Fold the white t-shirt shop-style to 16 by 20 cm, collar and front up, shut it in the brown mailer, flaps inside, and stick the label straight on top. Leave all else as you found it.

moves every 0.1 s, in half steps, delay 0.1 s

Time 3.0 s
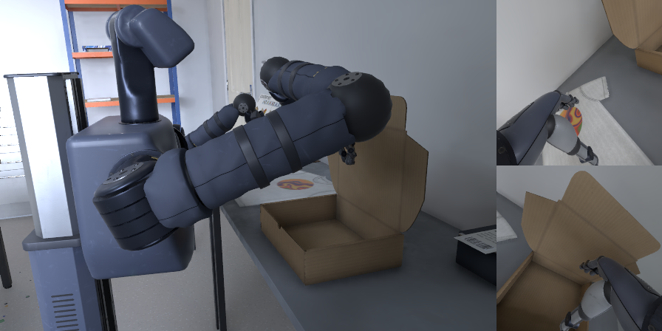C515 R541553464500600500599500515096t515488623i521606624m504606625r487607622l472604602e538514383 L522578558500600500401500485096t515512623i521394624m504394625r487393622l472396602e433574567

hold
R500496500 L500496500
R500486500e500486500 L500484500e500486500
R498470499e500470500 L500470500e500470500
R498458499e500460500 L498458499e500460500
R498450499e498454499 L498450499e501452503
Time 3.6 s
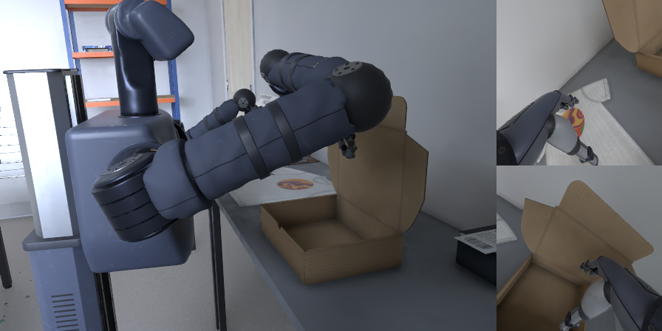C515 R541547464500600500599500515096t515488623i521606624m504606625r487607622l472604602e537509383 L522572558500600500401500485096t515512623i521394624m504394625r487393622l472396602e433568567

R500450500e498454499 L500450500e502452504
R500460500e500462500 L500460500e500462500
R500464500e500464500 L500464500e500464500
R501466498e500464500 L500466500e500466500
R501464498e500464500 L500464500e500464500
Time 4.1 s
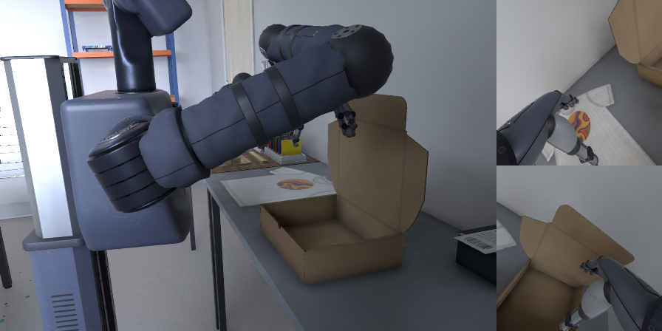C515 R541535464500600500599500515096t515488623i521606624m504606625r487607622l472604602e537497383 L522560558500600500401500485096t515512623i521394624m504394625r487393622l472396602e433557568

R500464500e500464500 L501464498e500464500
R500462500e500464500 L501462498e500462500
R500464500e500464500 L500462500e500464500
R500466500e500464500 L500464500e498466499
R500468500e502464501 L500468500e498468499
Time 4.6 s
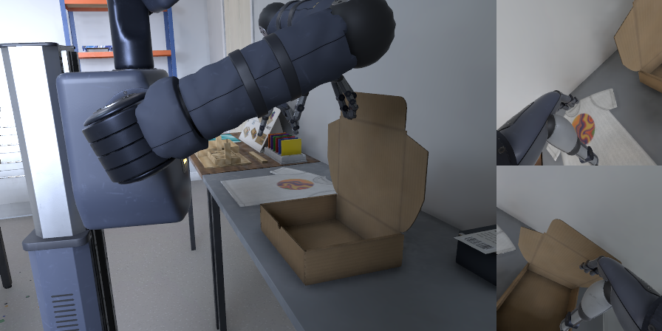C515 R541525464500600500599500515096t515488623i521606624m504606625r487607622l472604602e537487383 L522550558500600500401500485096t515512623i521394624m504394625r487393622l472396602e433546568

R500474500e503468499 L498476499e496472495
hold
L500498500
hold
hold
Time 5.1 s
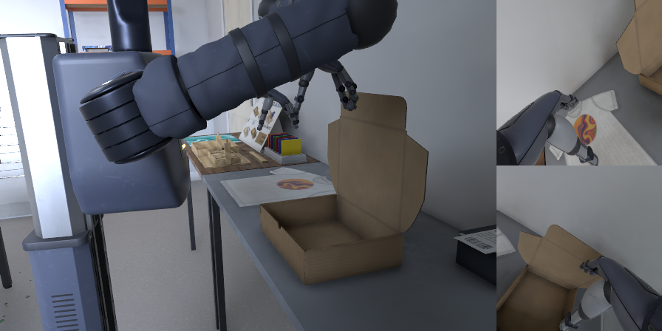C515 R541522464500600500599500515096t515488623i521606624m504606625r487607622l472604602e538483383 L522547558500600500401500485096t515512623i521394624m504394625r487393622l472396602e433543567

hold
hold
R498500499
R496502500501498503500
R490506501502498508500e500498496
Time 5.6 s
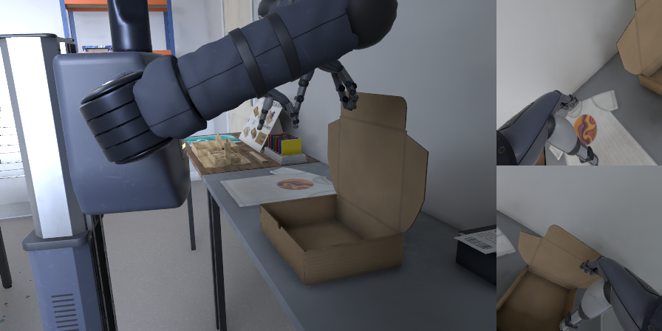C515 R541522464499600500599501515096t515488623i521606624m504606625r487607622l472604602e538484383 L522547558500600500401500485096t515512623i521394624m504394625r487393622l472396602e433543567

R486512503503496514500e500496493
R479514503504496517500e498496492
R473516504504496519500e499498490
R469516504506494525500e499498487
R462516504508494531500e499496483
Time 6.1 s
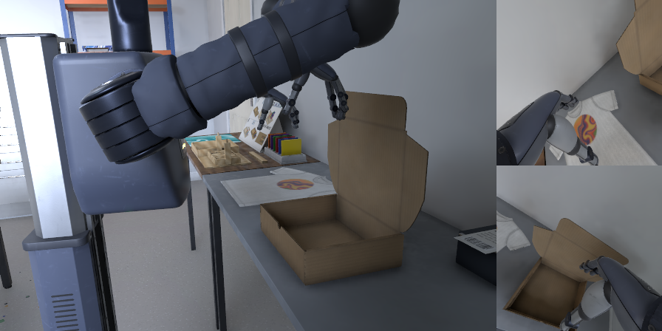C515 R533526466482598504596517520096t515488623i521606624m504606625r487607622l472604602e537483380 L522547558500600500401500485096t515512623i521394624m504394625r487393622l472396602e433543567

R456516505511496535500e498496480
R450512508513498539500e498496480
R444506510515500543500e498496477
R440498512518502547500e498496477
R439488514520504551500e497496475
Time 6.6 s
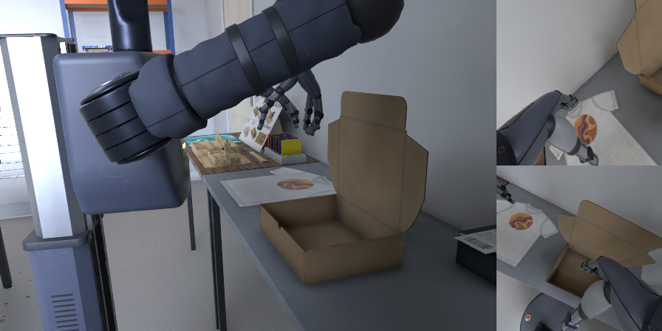C515 R517528469446583516583550526096t515488623i521606624m504606625r487607622l472604602e537481375 L522547558500600500401500485096t515512623i521394624m504394625r487393622l472396602e433543567

R443476516522508554500e496496473
R448464519524514556500e495496471
R456452524525520558500e495496471
R468440527528524560500e496498469
R483430530529530563500e494498468
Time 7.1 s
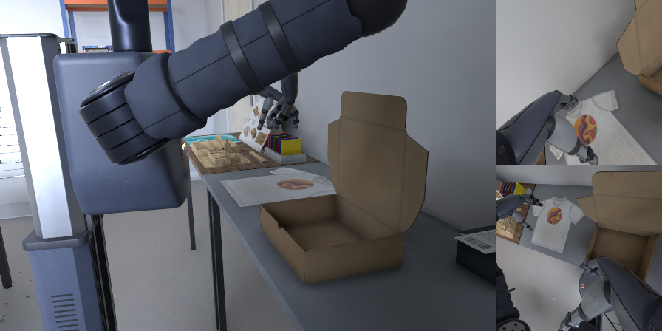C515 R503515476417537541552580532096t515488623i521606624m504606625r487607622l472604602e535480367 L522547558500600500401500485096t515512623i521394624m504394625r487393622l472396602e433543567

R502424530529536563500e493498467
R527418529529542563500e491498466
R549416527527548565500e493500467
R568422524523554569500e493502470
R577432521518556576500e494502475
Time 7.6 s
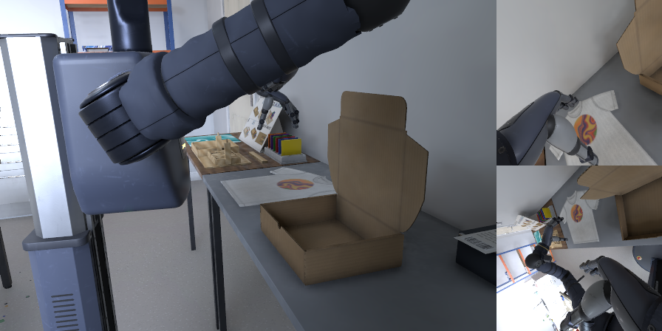C515 R513491485440474576513590541096t515488623i521606624m504606625r487607622l472604602e533479359 L522547558500600500401500485096t515512623i521394624m504394625r487393622l472396602e433543567

R581444518513556584500e499508483
R579460517507554597500e504514493
R570482516502550608500
R561506515497544617500
R550526511493540619500
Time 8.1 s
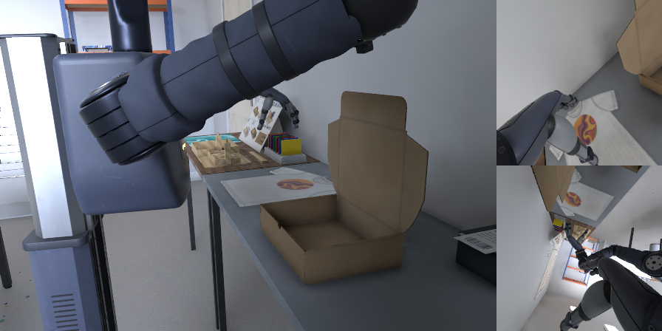C515 R537482491524453585453571553096t515488623i521606624m504606625r487607622l472604602e534483358 L522547558500600500401500485096t515512623i521394624m504394625r487393622l472396602e433543567

R538548503491540618500
R525564497489538614500e515528514
R510576492485536609500e515528514
R495582485481534604500e510520514
R480584480478534598500e509518513
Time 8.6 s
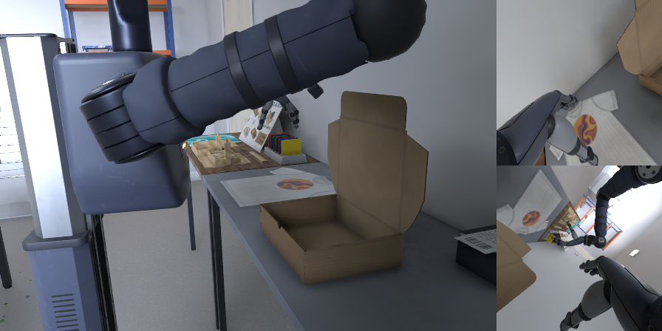C515 R544503489572521567431509572096t515488623i521606624m504606625r487607622l472604602e538488361 L522547558500600500401500485096t515512623i521394624m504394625r487393622l472396602e433543567

R466582476476532589500e509518513
R456576472475530584500e507516512
R449568468473530575500e507514512
R446560466472528567500e507514512
R444550465471524560500e505514510
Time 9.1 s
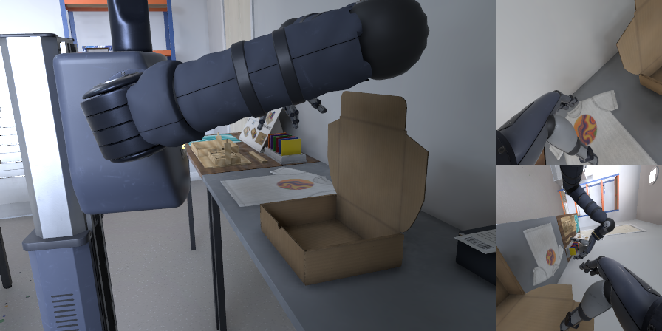C515 R531526479546582535459485590096t515488623i521606624m504606625r487607622l472604602e540493364 L522547558500600500401500485096t515512623i521394624m504394625r487393622l472396602e433543567

R444540465473520554500e504512509
R448532467475518546500e503508507
R454526468476516537500e504510509
R461518473478514531500e504508505
R467512477481510526500e502504504
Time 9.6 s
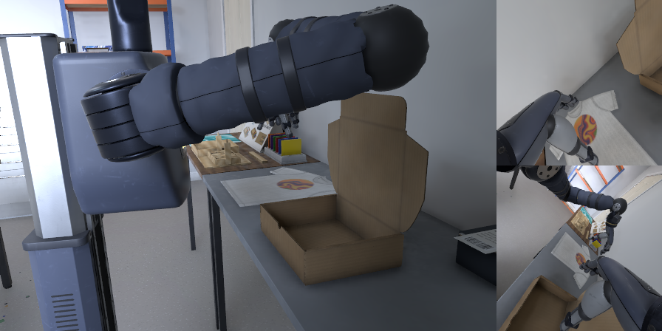C515 R516535469511599508481494598096t515488623i521606624m504606625r487607622l472604602e541496366 L522547558500600500401500485096t515512623i521394624m504394625r487393622l472396602e433543567

R474510481485508519500e502506504
R483506487490506512500
R491502492496502507500
hold
R500500500
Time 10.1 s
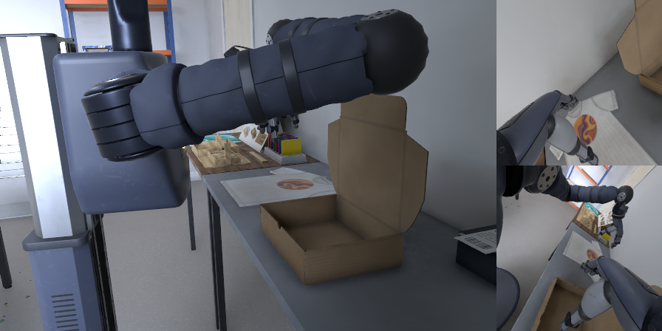C515 R511537466500600500485500599096t515488623i521606624m504606625r487607622l472604602e541497367 L522547558500600500401500485096t515512623i521394624m504394625r487393622l472396602e433543567

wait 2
L500500493500506500500t500499500i500501500m500501500r500501500l500501500
L502500485500514500500t500497501i500503501m500503500r500503500l500502501
L505498477500520500500t500489503i500507502m500505500
L506498473500524500500t500497501i500503501r500504500l500501501
L504500472500524500500t500495501i500503501m500499500l500502501
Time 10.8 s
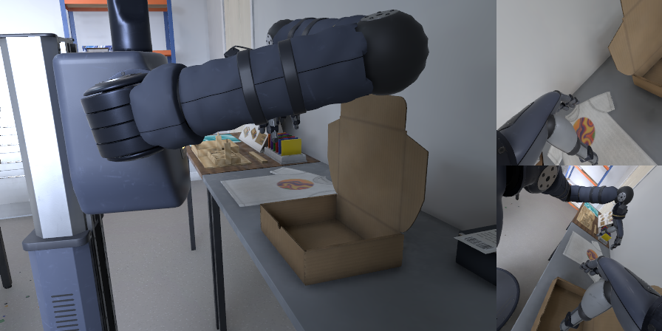C515 R511537466500600500485500599096t515488623i521606624m504606625r487607622l472604602e541497367 L523547554500600500400500497092t515505625i521400626m504398625r487396622l472397603e434542567

L504500472500526500500t500501499i500501499m500503500r500503500l500501500
L506500473500526500500t500492502i500505501m500504500r500502500l500502501
L506498473500526500500t500500499i500500499m500503500r500503500l500499500
L505498470498526499500t500495500i500501500m500501500r500503500l500503502
L504500472498526499500t500483501i500508501m500504500r500504500l501505502
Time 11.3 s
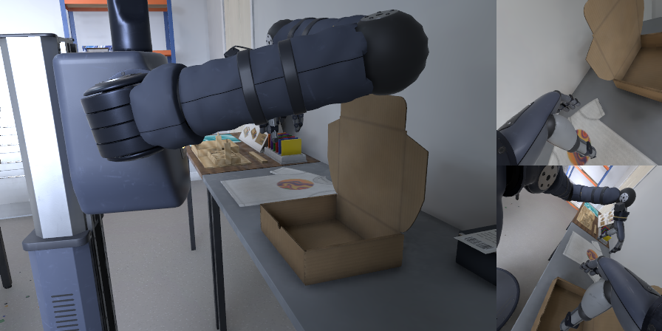C515 R511537466500600500485500599096t515488623i521606624m504606625r487607622l472604602e541497367 L524547546500600500402500522084t515501626i521403626m504401625r488401622l472399604e435539569

L504500472500526500500t500501499i500501500m500501500l500503501
L506498473500526500500t500492500i500505500m500504500r500504500l500503502
L507500471500526500500t500508498i500498499m500503500
L505500470498526499500t500502499i500501499m500505500r500504500l500504502
L504500472498524499500i500498499m500501500
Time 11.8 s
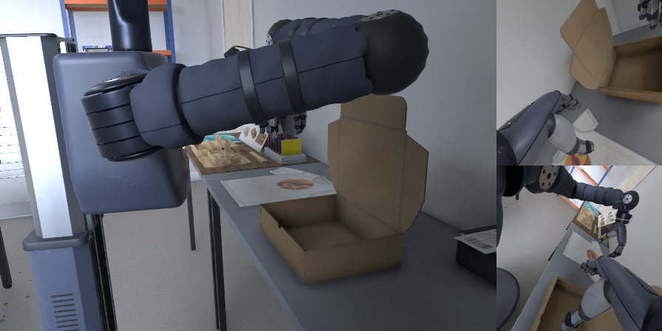C515 R511537466500600500485500599096t515488623i521606624m504606625r487607622l472604602e541497367 L526547538500600501411500546074t515496625i521407626m504406625r488406621l472405607e437532571

L504498472500526500500t500488500i500506500m500503500r500504500l500504501
L505498470500526500500t500498500i500503500m500503500e501434510
L507500471498526499500t500492500i500506500m500504500r500504500l500503501e497406508
L504500472500526500500t501479498i500513500m500508500e494378501
L504498472500524500500t500500499i500504500m500505500r500504500l500503501
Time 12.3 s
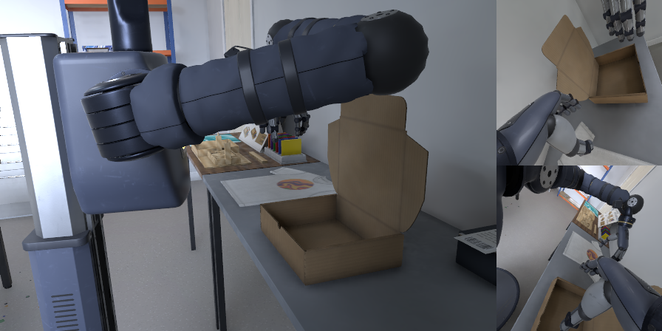C515 R511537466500600500485500599096t515488623i521606624m504606625r487607622l472604602e541497367 L527547530500600500425500567061t515488625i521413625m504411625r488412621l472410609e437509572

L507498471498524499500t500507500
L508500472498526499500t499509500i500498500m500502500r500503500
L506502473498526499500r500502500l500501500
L506500473500526500500t500499500i500502500m500503500r500503500l501503500
L503498476500522500500t500494500i500503500
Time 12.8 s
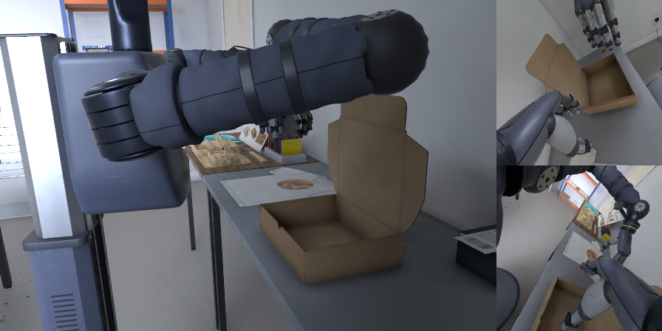C515 R512537466500600500485500599096t515488623i521606624m504606625r487607622l472604602e541497367 L528547522500600500444500583057t515488624i521417626m504417625r488416621l472413609e444492570

L502500482498514499500t500499500i500500499m499500500l500502500
L501500491498508499500t500501500i500501500m500501500
hold
hold
hold
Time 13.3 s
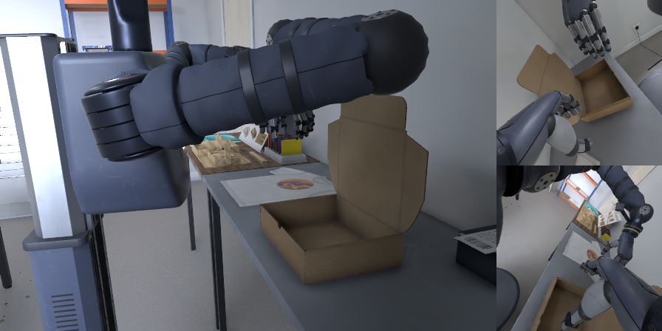C515 R511537466500600500485500599096t515488623i521606624m504606625r487607622l472604602e541497367 L529546519501600500453500588053t515487624i521419625m504419625r488418621l472416609e446490569

Li500499500
B500500506
B500500516
B500500528
R498500503 B500500539
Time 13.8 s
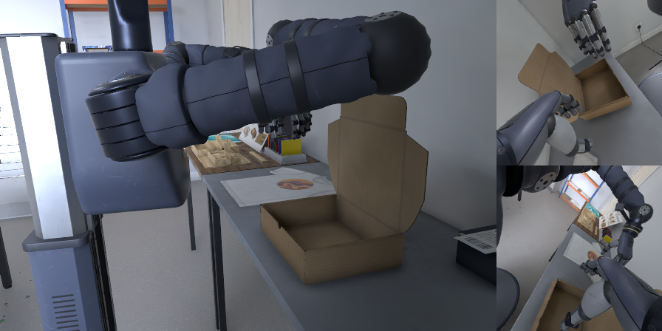C515 R510537469500600501481499598096t515488623i521606624m504606625r487607622l472604602e544497371 L525546523500600500449500586054t515488624i521418625m504419625r488418621l472416609e440491570

L496500502 B500500549
B500500558
B500500564
Lm500499500 B500500570
B500500574
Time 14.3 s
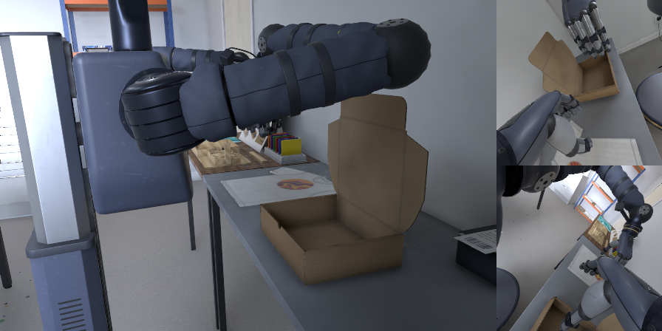C515 R499537485500600500459500591096t515488623i521606624m504606625r487607622l472604602e555497398 L502546541500600500430500572054t515488624i521418625m504419625r488418621l472416609e408491567

R497500501 L499500502500498500500 B500500576
B500500576
B500500575
B500500572
B500500567
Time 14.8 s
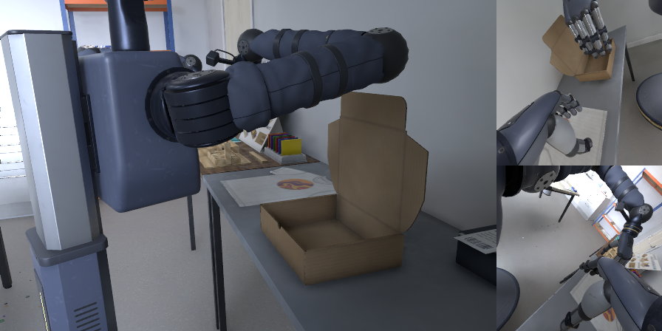C515 R481537502500600500434500576096t515488623i521606624m504606625r487607622l472604602e559497434 L467547556501600500412501548054t515488624i521418625m504418625r488418621l472416609e371491553

B500500561
B500500553
B500500544
R503500499 L504498498 B500500534
R504500498 B500500523
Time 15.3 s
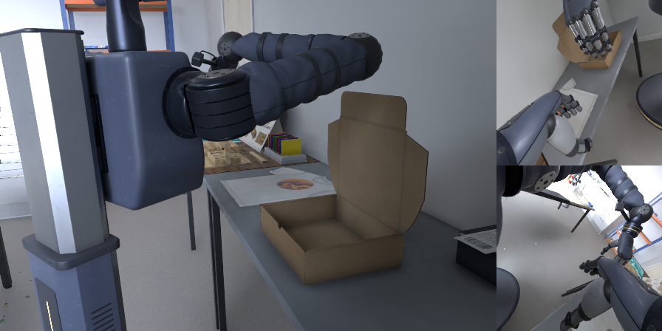C515 R467537509500600500421500562096t515488623i521606624m504606625r487607622l472604602e557497457 L443546559501600500405501530054t515488624i521418625m504418625r488418621l472416609e349491539

B500500511
L503500499499502502500
hold
hold
hold
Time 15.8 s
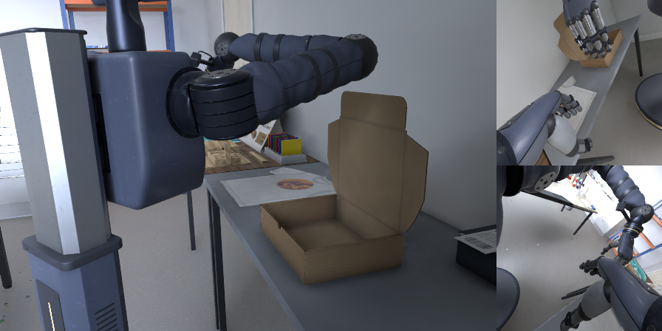C515 R466537509500600500420500560096t515488623i521606624m504606625r487607622l472604602e557497459 L441546559500600500404500529054t515488624i521418625m504418625r488418621l472416609e347490537

hold
B500500503
B500500511
B500500521
L497500501 B500500531
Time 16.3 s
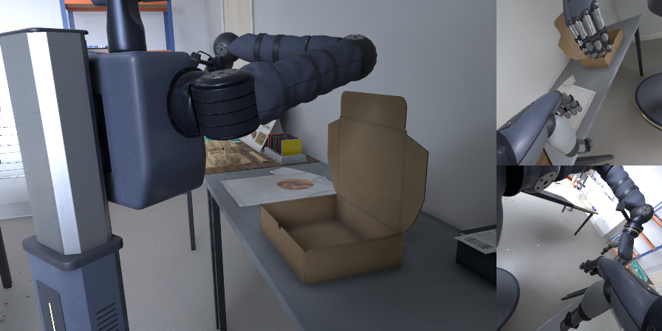C515 R464537510500600500418499558096t515488623i521606624m504606625r487607622l472604602e556497463 L437546559500600500404500526054t515488624i521418625m504418625r488418621l472416609e344490535

B500500541
R497500501 B500500550
L498500499 B500500557
B500500564
L498500499 B500500569
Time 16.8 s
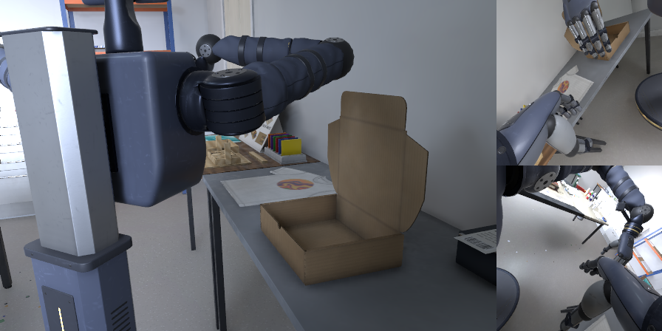C515 R447537514500600500408500540096t515488623i521606624m504606625r487607622l472604602e547497486 L411546557500600500400500507054t515488624i521418625m504418625r488418621l472416609e325490514

B500500574
R498500499 B500500576
B500500578
B500500578
B500500577
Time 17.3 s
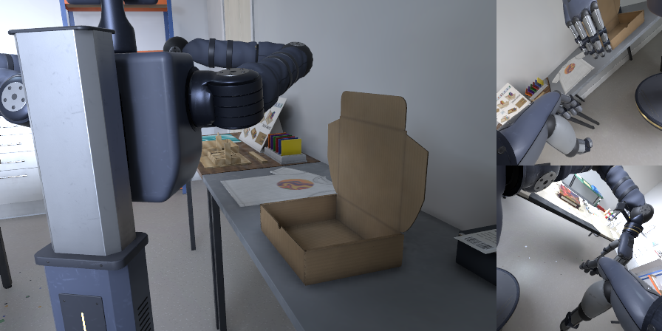C515 R422537514500600500401500512096t515488623i521606624m504606625r487607622l472604602e526497517 L376546545500600500403500477054t515488624i521418625m504418625r488418621l472416609e306491479

B500500574
B500500571
B500500566
B500500559
B500500550
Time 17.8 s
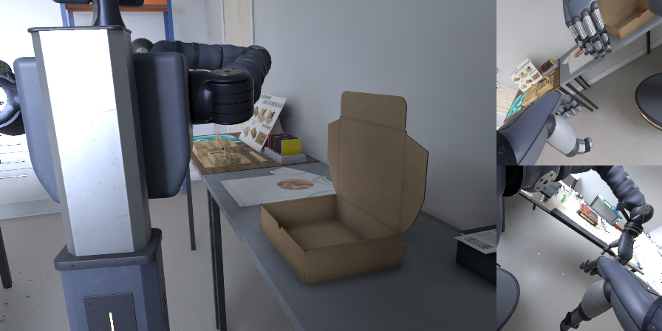C515 R401537508500600500401500485096t515488623i521606624m504606625r487607622l472604602e501497537 L348546525500600500412500453054t515488624i521418625m504418625r488418621l472416609e298491443

B500500542
B500500533
B500500524
L502498501 B500500514
R503498502 L503498502 B502500504
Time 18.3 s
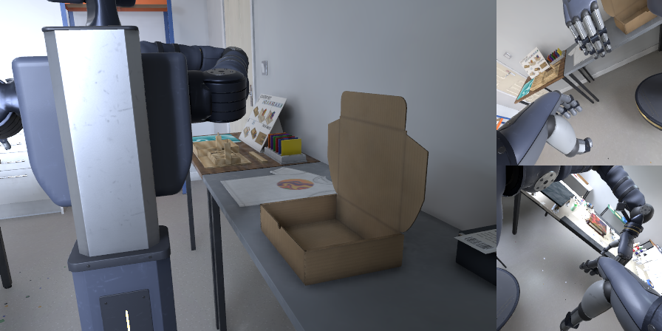C515 R393537503500600500403500474096t515488623i521606624m504606625r487607622l472604602e488497544 L338546514500600500418500443054t515488624i521418625m504418625r488418621l472416609e298490427

L503500502 B508500499
B518500499
R500502504 B529500500
B539500499
B547500499
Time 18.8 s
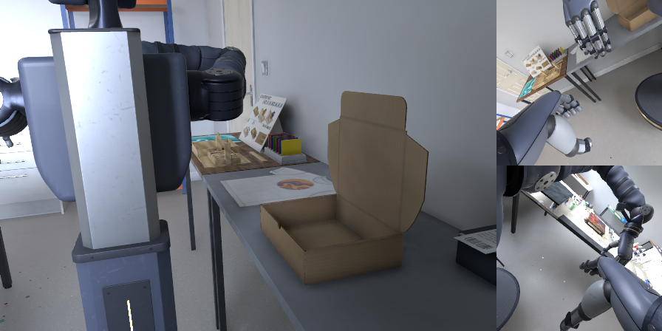C515 R390536515499600500403500474096t515488623i521606624m504606625r487607622l472604602e485497556 L335546526500600500418500443054t515488624i521418625m504418625r488418621l472416609e295490439

B554500500
B560500500
B563500500
B565500500
B566500500
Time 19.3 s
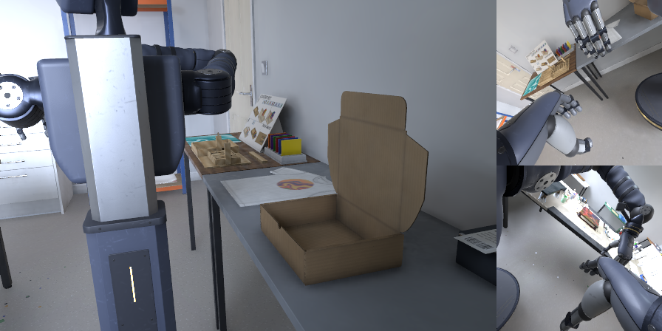C515 R382537547500600500403500474096t515488623i521606624m504606625r487607622l472604602e477497588 L327546559500600500418500443054t515488624i521418625m504418625r488418621l472416609e286490472

B564500499
B560500499
B555500500
B549500500
B540500500
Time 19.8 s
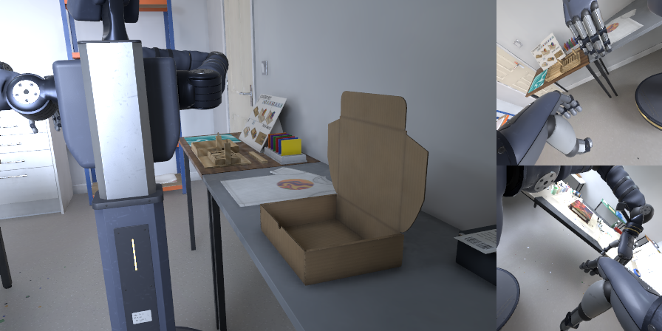C515 R373537579500600500403500474096t515488623i521606624m504606625r487607622l472604602e469497619 L319546590500600500418500443054t515488624i521418625m504418625r488418621l472416609e278490503

B531500500
B520500500
B510500500
B502500498
B499500494
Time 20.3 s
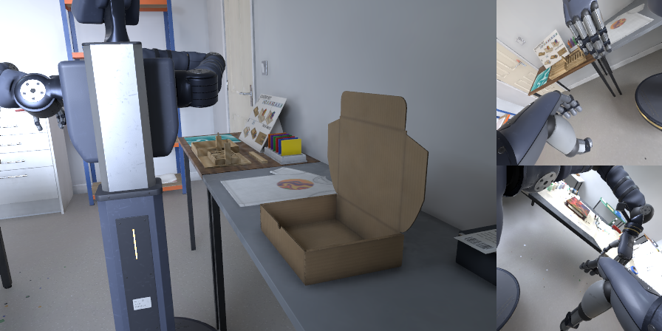C515 R371537588500600500403500474096t515488623i521606624m504606625r487607622l472604602e467497628 L316546600500600500418500443054t515488624i521418625m504418625r488418621l472416609e276490513

B499500488
B500500481
B500500476
B500500471
L503498499 B500500465
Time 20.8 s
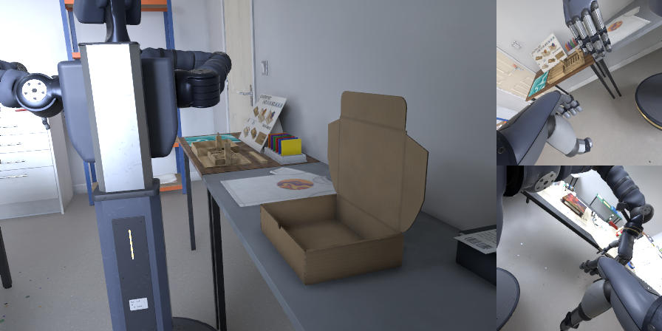C515 R377537591500600500402500482096t515488623i521606624m504606625r487607622l472604602e475497624 L323546607500600500414500450054t515488624i521418625m504418625r488418621l472416609e276490523

B500500460
R502500501 L502500501 B500500455
B500500450
R502500501 B500500446
B500500442
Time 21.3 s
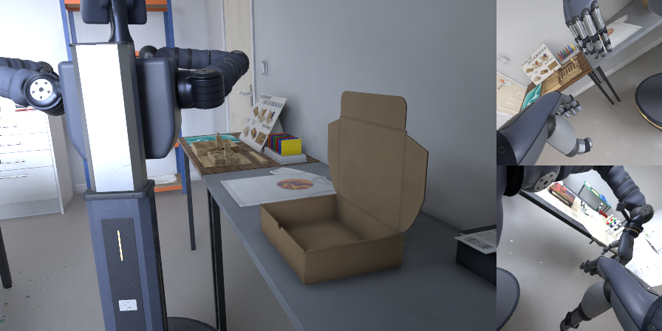C515 R391537596500600500400500500096t515488623i521606624m504606625r487607622l472604602e493497611 L341546622500600500406500466054t515488624i521418625m504418625r488418621l472416609e279490548

B500500438
L502500501 B500500434
B500500430
R503500499 B500500427
B500500425
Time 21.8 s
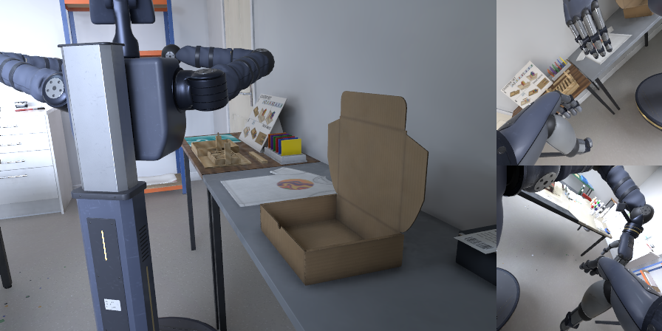C515 R412537599500600500403500526096t515488623i521606624m504606625r487607622l472604602e515497587 L371546637500600500400500491054t515488624i521418625m504418625r488418621l472416609e292490581

L501498498 B500500423
B500500420
B500500418
B500500417
B500500417
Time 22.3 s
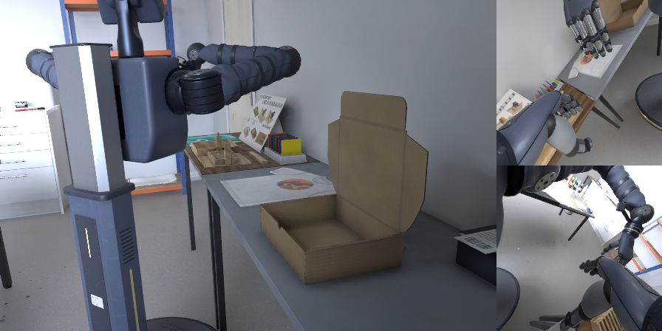C515 R438537596500600500416500554096t515488623i521606624m504606625r487607622l472604602e532497552 L410546644500600500403500522054t515488624i521418625m504418625r488418621l472416609e318490615

B500500416
B500500416
B500500416
B500500417
B500500418
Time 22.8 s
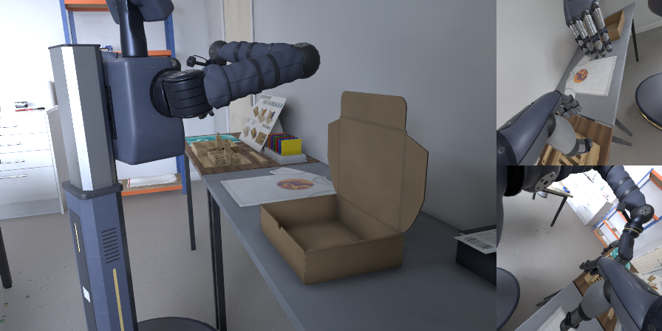C515 R462537584500600500438500578096t515488623i521606624m504606625r487607622l472604602e537497512 L451546638500600500415500552054t515488624i521418625m504418625r488418621l472416609e355490641

B500500420
B500500422
B500500424
B500500426
B500500430
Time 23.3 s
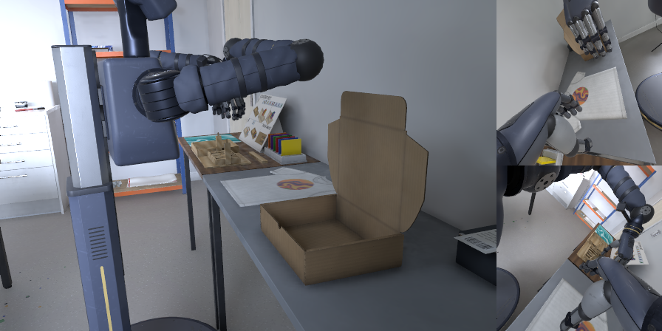C515 R480537566500600500463500593096t515488623i521606624m504606625r487607622l472604602e531497476 L485546622500600500434500575054t515488624i521418625m504418625r488418621l472416609e394490652

B500500434
B500500437
B500500441
B500500445
B500500450
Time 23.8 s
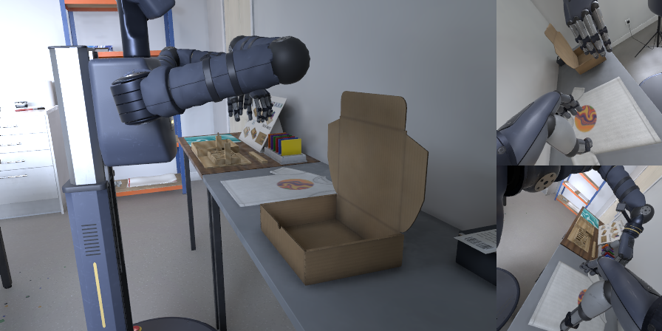C515 R490537549500600501487500599096t515488623i521606624m504606625r487607622l472604602e518497449 L508546602500600500454500589054t515488624i521418625m504418625r488418621l472416609e427490653

R499500502 B500500455
B500500460
L499500502 B500500465
B500500470
B500500475
